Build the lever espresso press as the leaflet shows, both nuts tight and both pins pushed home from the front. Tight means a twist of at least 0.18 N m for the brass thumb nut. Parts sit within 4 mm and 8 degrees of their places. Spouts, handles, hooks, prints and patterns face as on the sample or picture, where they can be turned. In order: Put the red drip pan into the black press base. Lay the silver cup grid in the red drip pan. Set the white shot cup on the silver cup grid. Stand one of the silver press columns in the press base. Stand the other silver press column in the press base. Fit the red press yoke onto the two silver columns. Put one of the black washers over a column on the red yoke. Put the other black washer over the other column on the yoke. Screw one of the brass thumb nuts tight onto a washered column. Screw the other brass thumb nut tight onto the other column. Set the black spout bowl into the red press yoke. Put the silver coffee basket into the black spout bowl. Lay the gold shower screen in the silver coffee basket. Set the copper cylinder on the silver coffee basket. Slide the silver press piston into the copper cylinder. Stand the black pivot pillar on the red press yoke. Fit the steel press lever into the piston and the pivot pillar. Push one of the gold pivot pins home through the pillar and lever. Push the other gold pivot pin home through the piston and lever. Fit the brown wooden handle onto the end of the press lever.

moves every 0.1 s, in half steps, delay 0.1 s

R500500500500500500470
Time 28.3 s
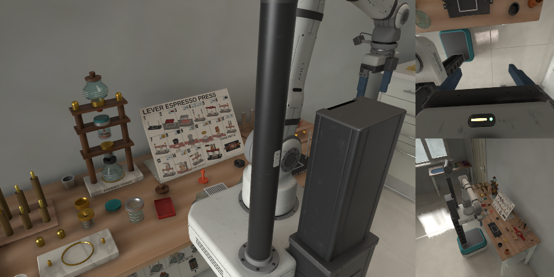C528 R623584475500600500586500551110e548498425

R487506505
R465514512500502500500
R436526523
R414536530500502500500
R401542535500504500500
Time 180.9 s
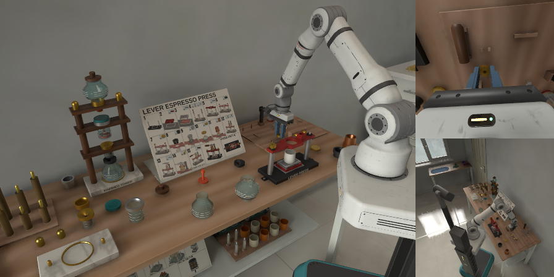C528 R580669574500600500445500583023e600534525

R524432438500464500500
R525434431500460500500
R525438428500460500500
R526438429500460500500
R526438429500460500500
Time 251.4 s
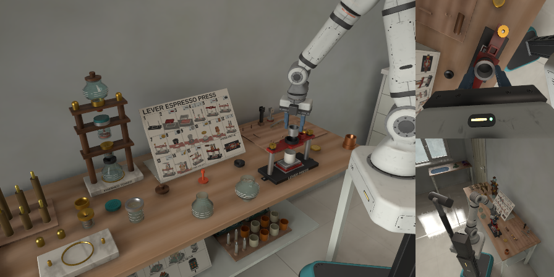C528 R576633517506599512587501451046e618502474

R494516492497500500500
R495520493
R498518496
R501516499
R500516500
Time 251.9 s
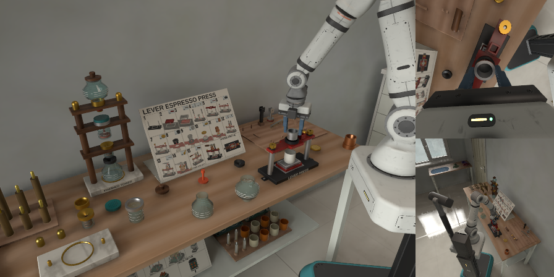C528 R576637515506599511587500451046e615503476

R500522500
R500524500
R500522500
R500516500
R500508500
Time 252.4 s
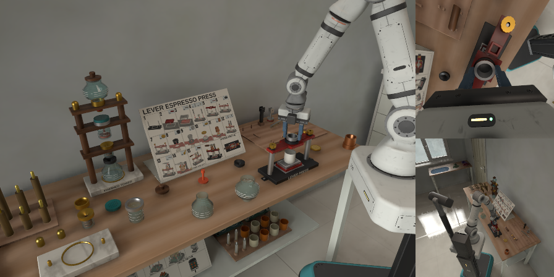C528 R576643515506599511587500451046e611505479

hold
R500502500
hold
R500502500500500500513
R500500500
hold
R500498500
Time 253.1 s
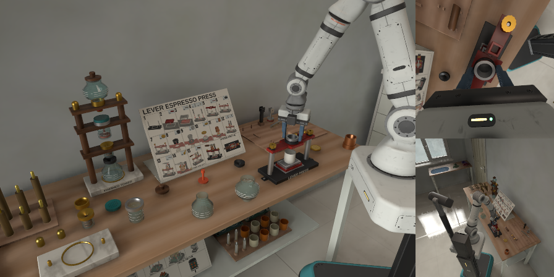C528 R576643515506599511587500451059e611505479

R500498500
hold
hold
R503478503500500500507
R510456509
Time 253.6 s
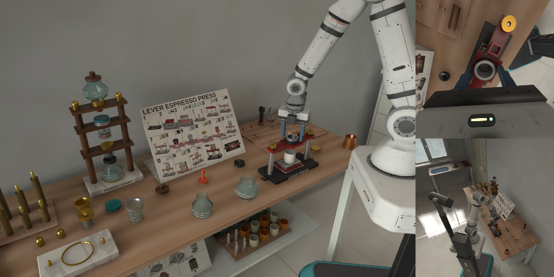C528 R576643515506599511587500451059e611505479

R534454534499500501500
R562470559496500502500
R579488577493500502500
R580498578492500503500
R579518574494498503500
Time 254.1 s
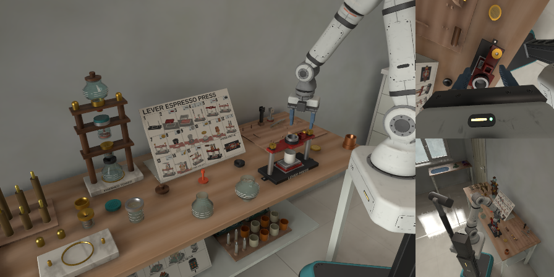C528 R589635528504600508587500451066e622502479

R573540571494498503500
R564566563
R555584555496500502500
R550592546
R548594546496500502500
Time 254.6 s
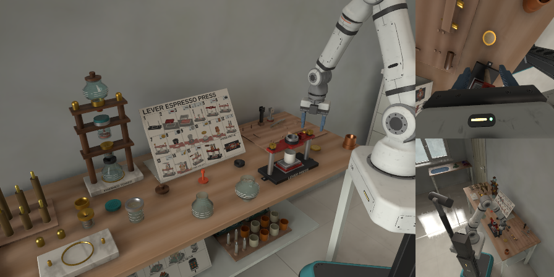C528 R607651545501600502588500452066e623511502

R546590544
R543582542497500500500
R534562531
R522542520499498501500
R510520509
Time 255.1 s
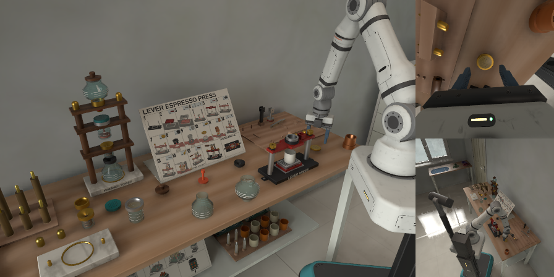C528 R617670554500600500588500453066e625524521

R503506506500500500500
R500500500
hold
hold
hold
R497516497
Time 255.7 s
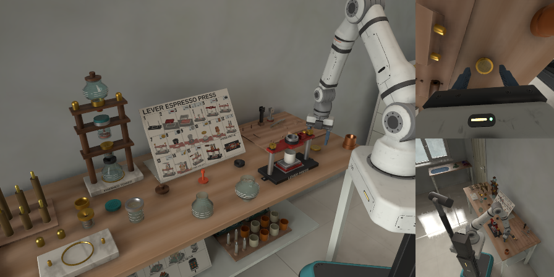C528 R617671555500600500588500453066e626525522

R496532496
R497536497
R499526499
R500514500
hold
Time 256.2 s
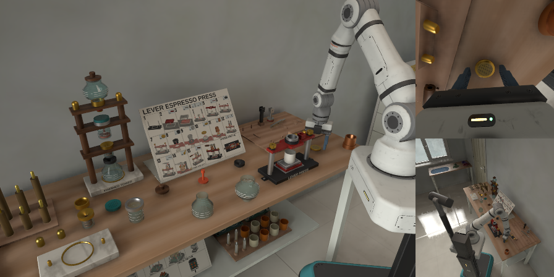C528 R617677554500600500588500453066e624530526

hold
hold
R500500500501500501494
hold
R500500500500500500494
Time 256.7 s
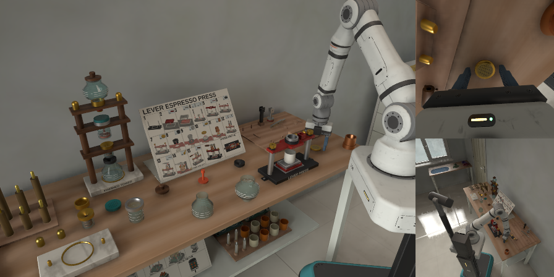C528 R617678554500600500588500453061e624530527

R500498500500500500494
hold
R500500500500500500494
hold
R500500500500500500494
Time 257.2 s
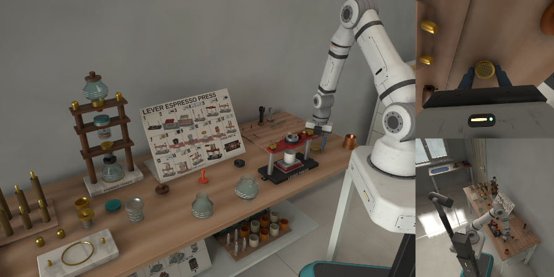C528 R617678554500600500588500453048e624530527

hold
R500500500500500500494
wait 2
R500482500
R497462500
R480440498500498500500
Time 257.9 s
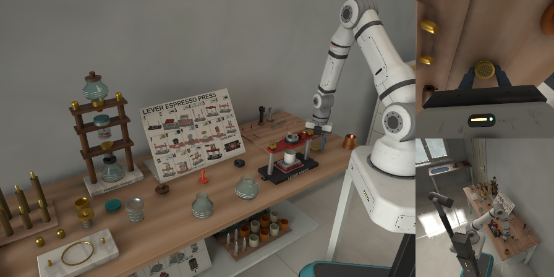C528 R617676554500600500588500453047e624528524

R459430492500496500500
R440426489500494500500
R430426485500494500500
R425426481500492500500
R427426477500492500500
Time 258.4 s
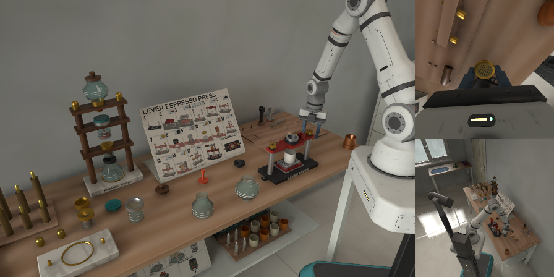C528 R606660552500600500590500456047e621518512

R431426469500492500500
R434428462499492501500
R440430451499490501500
R445436439499490501500
R452452424500490500500
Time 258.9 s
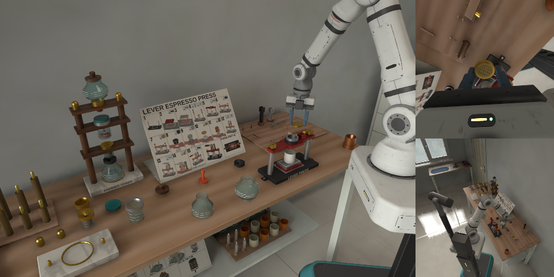C528 R586639542500600501593500464047e618507491

R458470413500490500500
R466490410499490501500
R476504416499492501500
R486510436499494501500
R491510457499496501500
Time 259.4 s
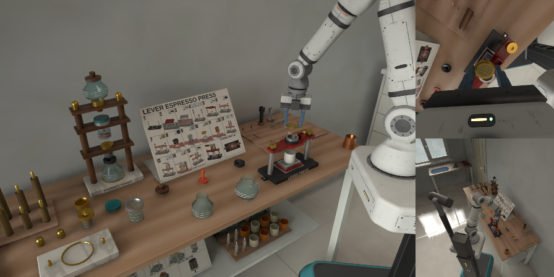C528 R577634521499600501596501471047e618503479

R496506478
R500502492
hold
hold
R498508496
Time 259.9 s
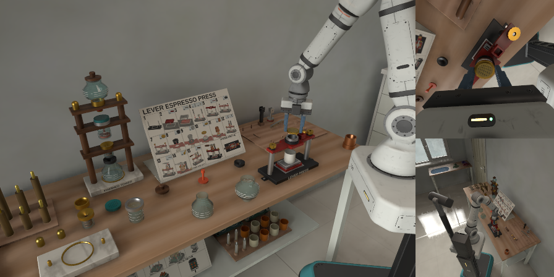C528 R576635516499600500596501473047e618503478

R497518492
R498522493
R500518497
R501514499
R500512500
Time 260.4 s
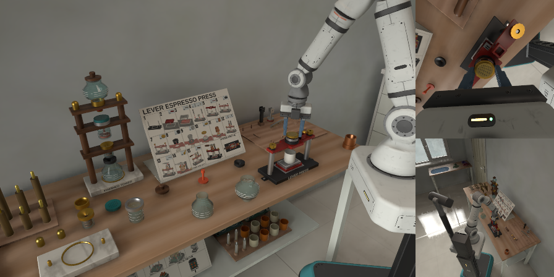C528 R575640515499600500596501472047e615504479

R500508500
hold
hold
R500500500500500500513
R500498500
hold
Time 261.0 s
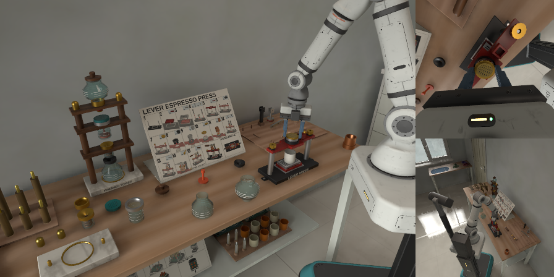C528 R575641515499600500596501472047e614505480

hold
hold
R506480503500500500506
R516462509
R547460526500498500500
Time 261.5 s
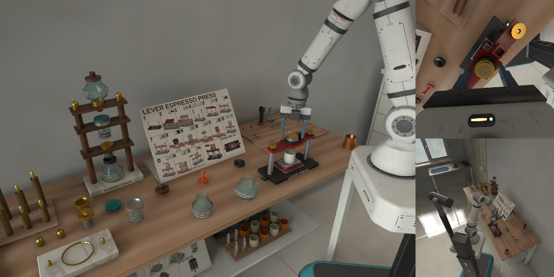C528 R576638516499600500596501473066e618503478

R577474540
R596488552
R600496553
R600504553501498499500
R600510553
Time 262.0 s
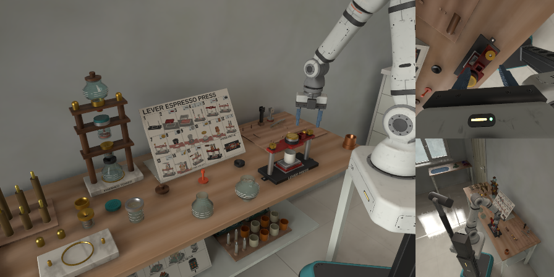C528 R597633526499600500596501473066e629501479

R597520553500498497500
R596528552
R593538552501498499500
R592546551501498499500
R592550548
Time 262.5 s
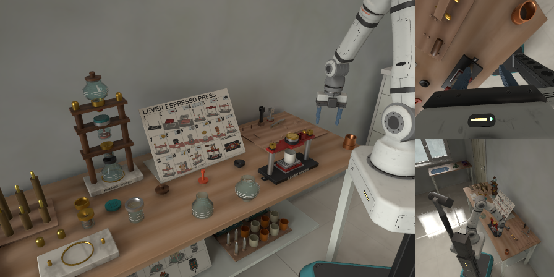C528 R620639538499600500597501475066e634503488

R590552549
R590552549501498499500
R589552548
R586550548501498499500
R579546544
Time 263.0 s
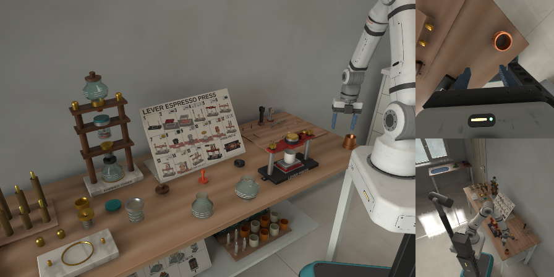C528 R646653551499600500597500476066e646513509

R561536534
R541524521
R519512512
R506504505
hold
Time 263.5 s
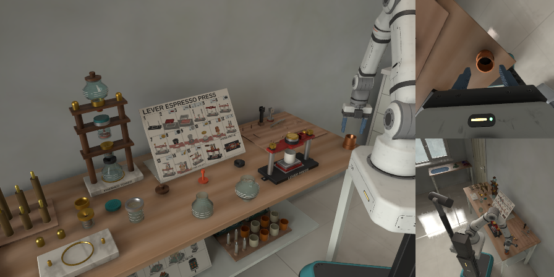C528 R657660557500600500597500477066e651518516

hold
R500516500
R501536501
R501548501
R501548501
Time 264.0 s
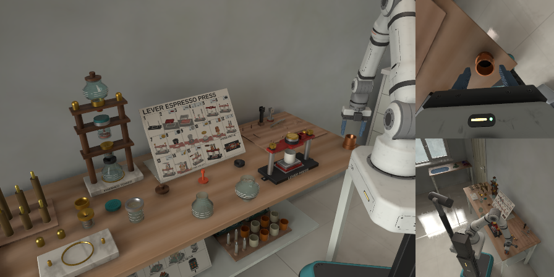C528 R658666558500600500597500477066e652522520

R500538497
R500526497
R500512500500498500500
R500504500
hold
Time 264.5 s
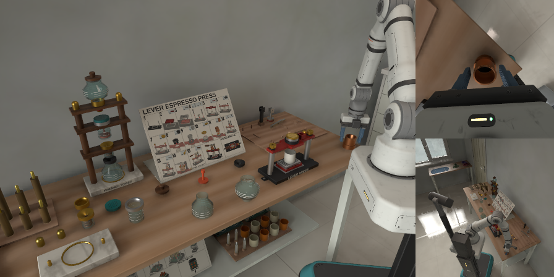C528 R658672558500600500597500477066e653526525

hold
R500498500500500500492
hold
R500500500
hold
R500500500500500500492
hold
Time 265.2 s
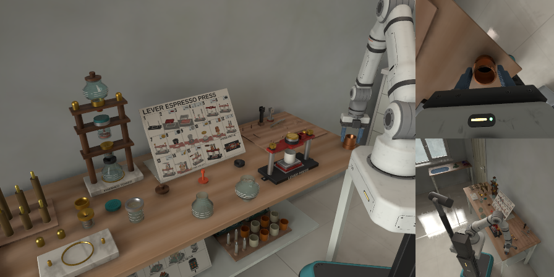C528 R658672558500600500597500478050e653526525

R500500500500500500492
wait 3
R500500500500500500492
hold
hold
R500480500
R496460499
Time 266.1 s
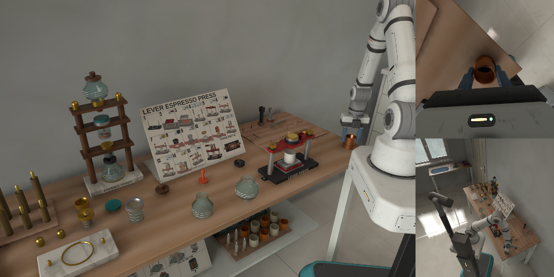C528 R658672557500600500597500477048e653526525

R475440488500502500500
R452432475
R432428465
R424432458
R421434456
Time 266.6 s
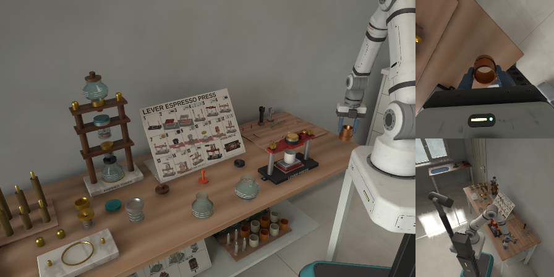C528 R647656552500600500597500477048e646515513

R422434459
R419434459
R419434459
R420434457
R420434457
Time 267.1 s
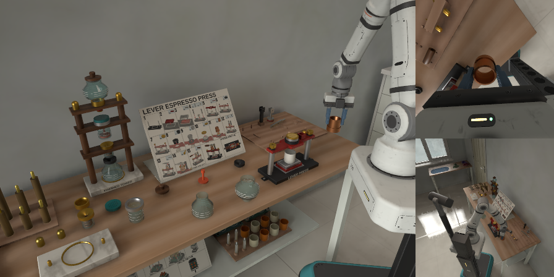C528 R626640542500600500597500477048e637504493

R417440457
R413448456
R407462454499502501500
R404476451
R401488451
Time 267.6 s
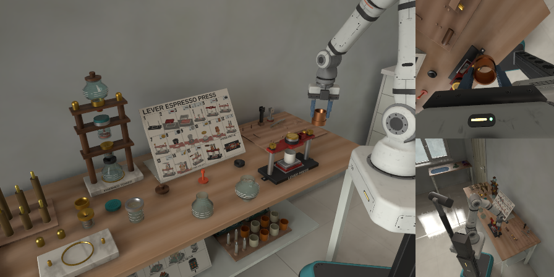C528 R601626529500600500597500476048e632499474

R401494451
R406502452
R413508456
R432510468
R452508478501502501500
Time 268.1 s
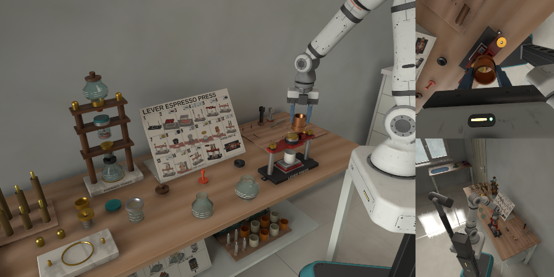C528 R579627518500600500597500476048e624500473

R478504488
R493500496
hold
hold
R498508496499498501500
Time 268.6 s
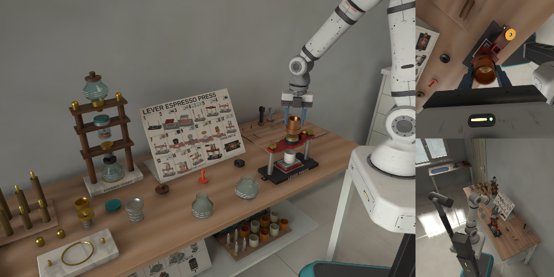C528 R576628516500600500597501475048e622501473

R497518492
R498522493
R500518497
R501514499
R500512500
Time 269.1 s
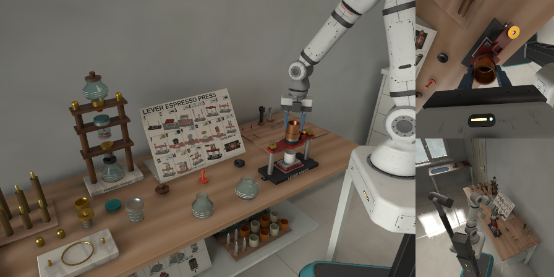C528 R575633515499600500597501476048e619502476

R500514500
R500514500
hold
hold
hold
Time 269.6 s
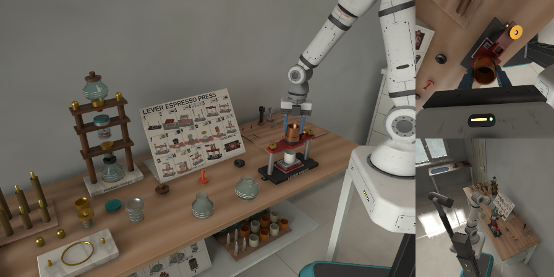C528 R575636515499600500597501476048e618503477

R500500500500500500512
hold
hold
hold
hold
hold
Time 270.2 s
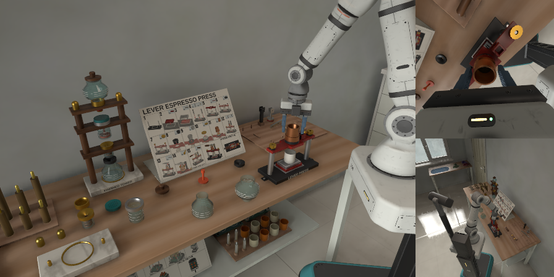C528 R575636515499600500597501476060e617503477

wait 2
R500482500
R500468500
R500462500
R501470499
R500482500
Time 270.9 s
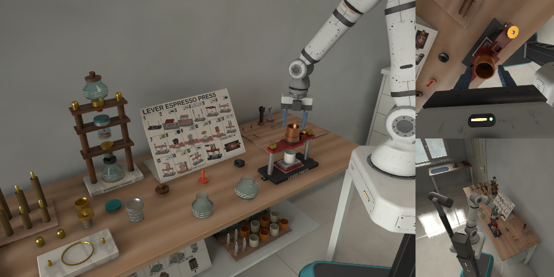C528 R575630515499600500597501476060e621501475

R500492500
hold
hold
R501486511500498500492
R501472528500496500500
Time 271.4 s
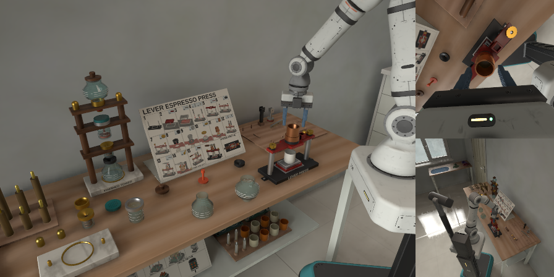C528 R575628516499600500597501476060e623501473

R500472562500490500500
R500484589500486500500
R500502608500482500492
R501514609500482500500
R502524607501482499494
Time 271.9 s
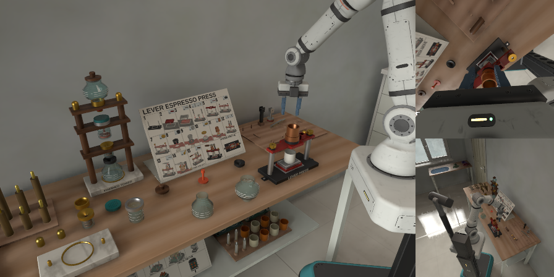C528 R576625538499600499599501489044e620504484

R501526609501482499500
R501528609501482499500
R502528607500482500500
R502528607501482501500
R501528609501482501500
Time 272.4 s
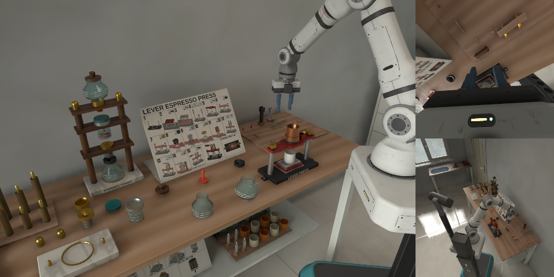C528 R577632565499600499600501505038e614515503

R501526609503482500500
R502526607501482499500
R502526607501482499500
R501528606501482501500
R501528609501482501500
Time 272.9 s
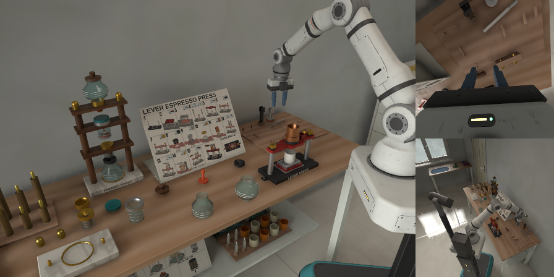C528 R578639593500600499598500521038e611530522

R501528609500482500500
R502530607501482499500
R499532605503482500500
R501536598503484500500
R500540586501486501500
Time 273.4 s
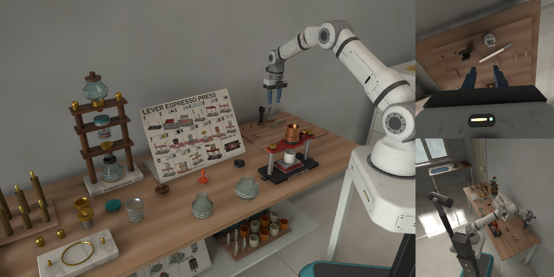C528 R579647620500600499593500536038e610555539

R500536565501490501500
R501526541501494501500
R501512520
R499504507
hold
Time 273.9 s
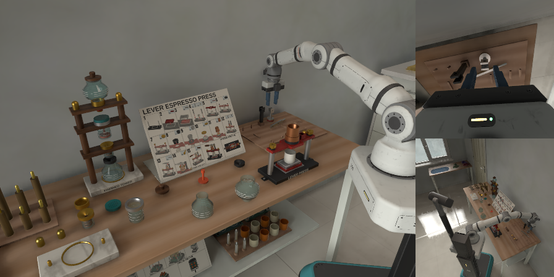C528 R579653630500600500591501541038e610570545

hold
R500516497501498499500
R501532496
R501542496
R501542499
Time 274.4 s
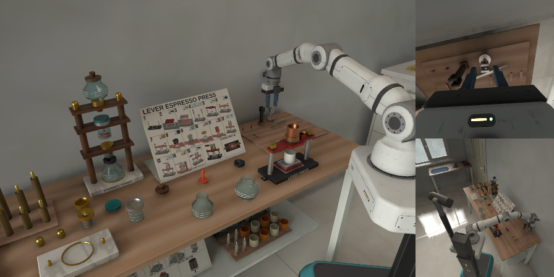C528 R579658629500600500591500542038e610572545

R500534500
R500522500
R500510500
hold
hold
